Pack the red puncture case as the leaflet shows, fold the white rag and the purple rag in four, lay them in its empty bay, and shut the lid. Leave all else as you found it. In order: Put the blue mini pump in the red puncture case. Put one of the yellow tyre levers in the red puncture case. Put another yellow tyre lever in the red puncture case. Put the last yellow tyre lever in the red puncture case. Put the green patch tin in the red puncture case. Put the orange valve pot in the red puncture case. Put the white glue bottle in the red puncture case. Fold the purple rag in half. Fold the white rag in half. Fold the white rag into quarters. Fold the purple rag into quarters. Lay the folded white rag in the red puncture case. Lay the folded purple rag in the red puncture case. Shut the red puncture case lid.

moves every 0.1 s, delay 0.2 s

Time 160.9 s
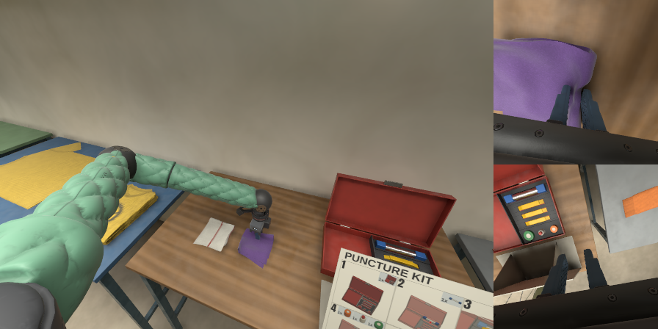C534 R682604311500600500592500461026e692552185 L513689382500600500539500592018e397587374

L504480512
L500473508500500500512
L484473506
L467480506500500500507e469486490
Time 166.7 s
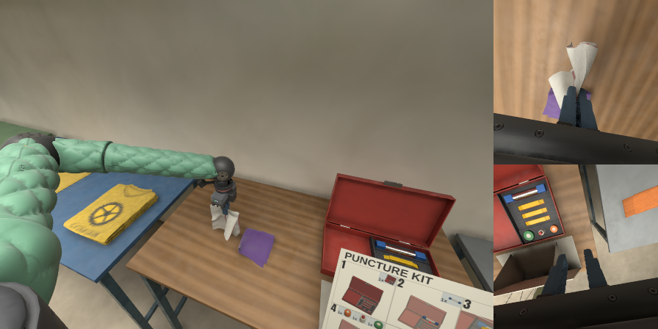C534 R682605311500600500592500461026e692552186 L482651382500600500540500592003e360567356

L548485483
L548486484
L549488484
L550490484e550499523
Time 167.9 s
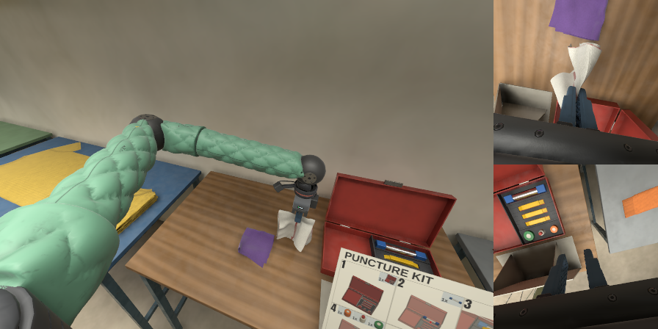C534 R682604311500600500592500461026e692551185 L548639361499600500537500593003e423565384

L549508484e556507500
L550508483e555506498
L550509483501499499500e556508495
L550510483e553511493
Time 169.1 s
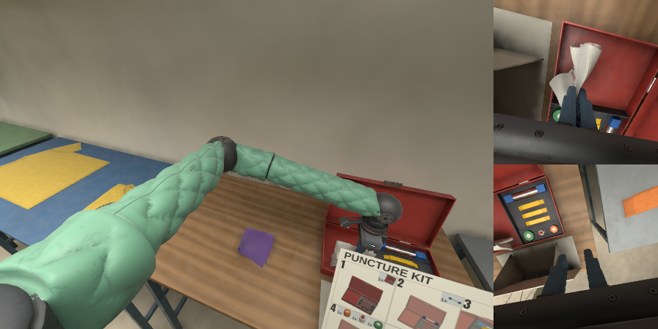C534 R681604311500600500592500461026e692551186 L597661345500600500536500593003e478582380

L509520526500500500500
L508519527
L508520527
L508520524
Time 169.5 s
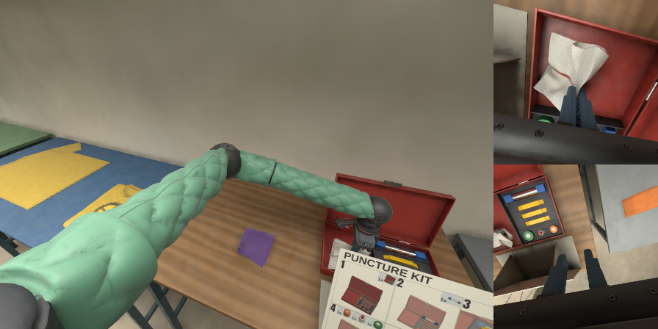C534 R681605311500600500592500461026e691551186 L601672355499600500535500594003e481587378

L507521520
L506520517e510510494
L504518515e509508495
L503515512e508508495
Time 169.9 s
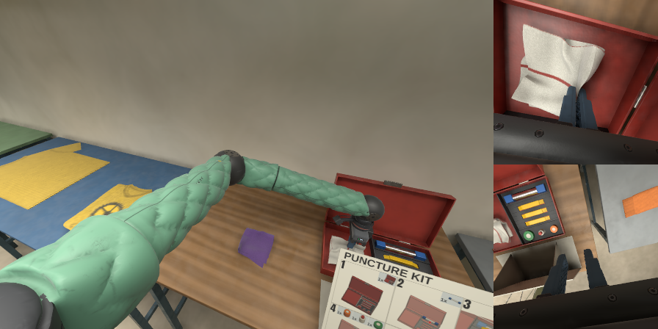C534 R681605311500600500592500461026e691551185 L605681365499600500535500594003e483592376

L501509506
hold
L499500499
hold
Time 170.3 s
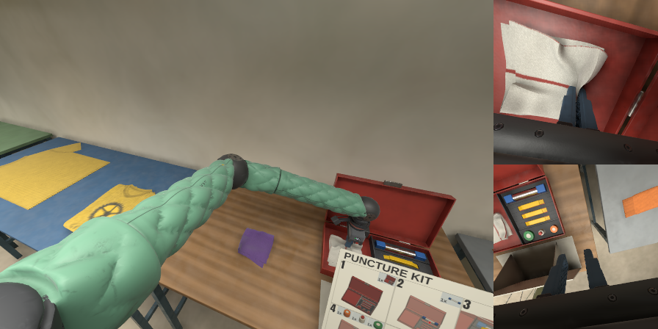C534 R681605311500600500592500461026e691551185 L606687369500600500535500594003e486595375

L499500500500500500523
hold
L499499499500500500540
L499498499500500500524
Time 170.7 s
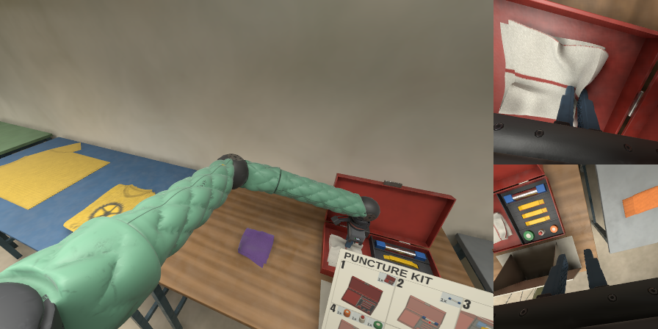C534 R681605311500600500592500461026e691551186 L606687369500600500535500594018e486595375

hold
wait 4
L498499499
hold
hold
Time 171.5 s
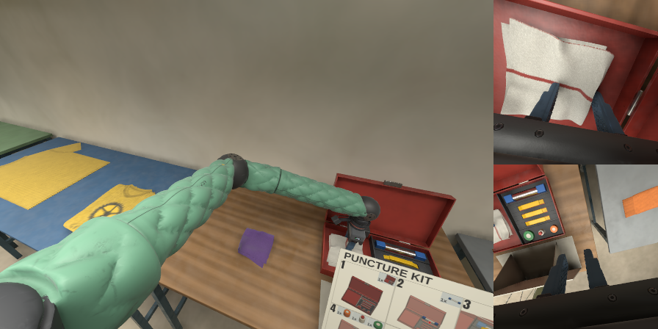C534 R681605311500600500592500461026e691551185 L606686369500600500535500594050e486595375

L499500500
hold
L499498499
L499489499
L498478498
L496467498
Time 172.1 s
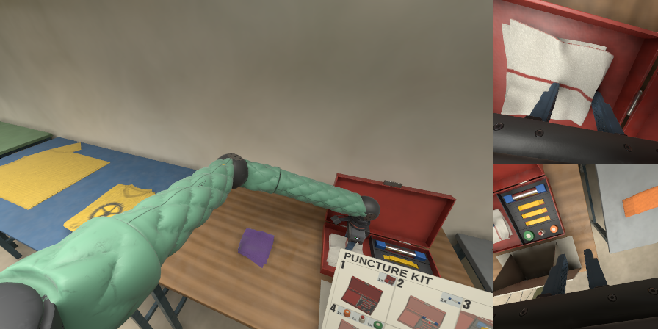C534 R681605311500600500592500461026e691551185 L606686369500600500535500594050e486594375

L490462499e491479508
L473474502e476483511
L456491504e461492512
L447502505499501500500e453498511
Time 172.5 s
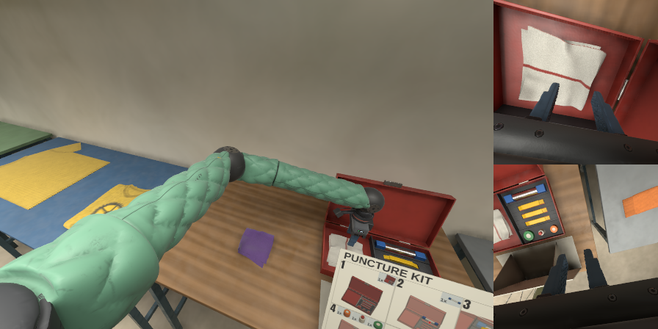C534 R681605311500600500592500461026e691551185 L604673369500600500535500594050e482587378

L447503505e452498509
L447504506e452498507
L449504506500501500500
L448503506
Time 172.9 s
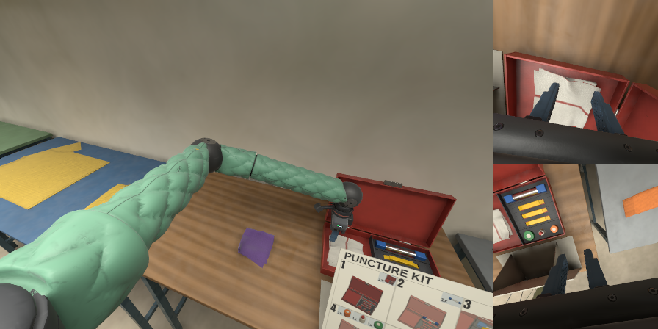C534 R681604311500600500592500461026e692551185 L584671371500600500536500593050e462584382

L448503505
L447504506e454496499
L447504506500501501500e455494498
L448503505e455495496
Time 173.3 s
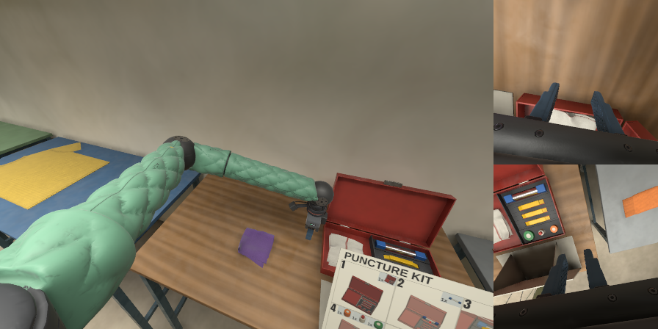C534 R682604311500600500592500461026e692551185 L562672373500600500537500593050e440583384

L448503505e452498493
L448503506500501500500e452496491
L448504506e455494490
L452503505
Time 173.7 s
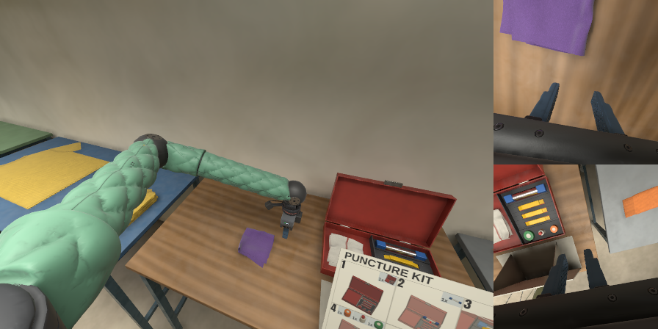C534 R682604311500600500592500461026e692551185 L539673376500600500538500592050e419581382

L458502505
L467502504499501500500
L476502503
L487501501
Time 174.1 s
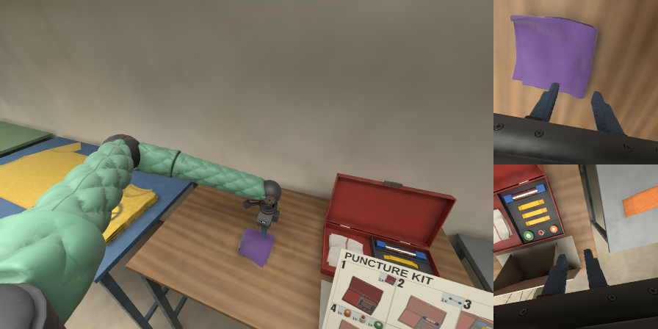C534 R682605311500600500592500461026e692551185 L519675379500600500539500592050e400579377

L495501499
hold
hold
L501509503501499500500
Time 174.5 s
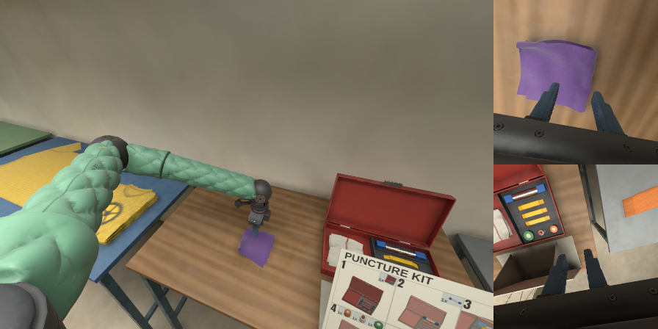C534 R682605311500600500592500461026e692551185 L512675379500600500540500592050e394579374

L503519506
L505527507500498500500e514513503
L506530508e515514503
L504526505e512512502
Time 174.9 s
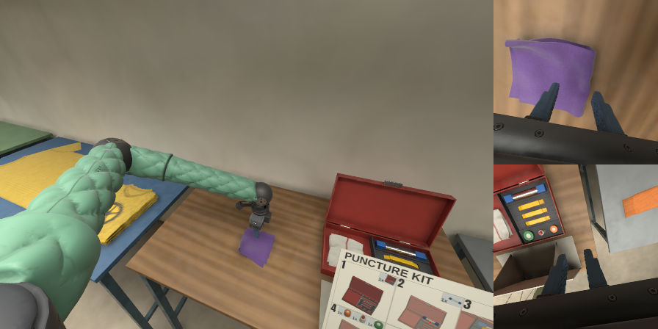C534 R682605311500600500592500461026e692551185 L513681381500600500539500592050e395581375

L500519502501499500497
L499509501
L499503499500499499491
hold
